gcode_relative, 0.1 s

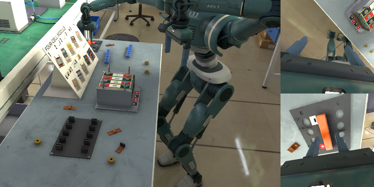R 426 -636 44, 1 0 -100, 86 -51 1, 44. L 328 257 330, 0 0 -100, 0 -100 0, 110. Base. Camera 896 1074 824, -38 -73 -57, -90 43 4

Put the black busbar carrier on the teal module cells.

T1 G91 G1 X-0.4 Y0.6 Z-6.6
